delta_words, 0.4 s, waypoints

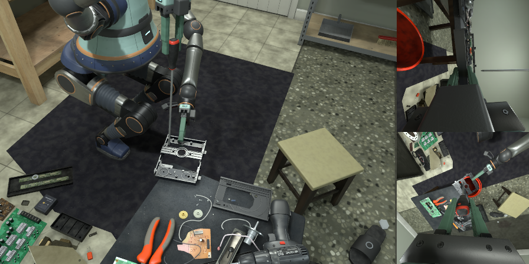R -52 461 742, -5 99 -13, 75 12 65, 30. L -27 851 762, -8 16 -98, -4 -99 -15, 20. Camera 865, 3 73 69, 100 -4 0

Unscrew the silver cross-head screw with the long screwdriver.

R down 8 away 4 tipaway 7 cw 18 tipright 3 close 9 L up 1 tipaway 0 close 20
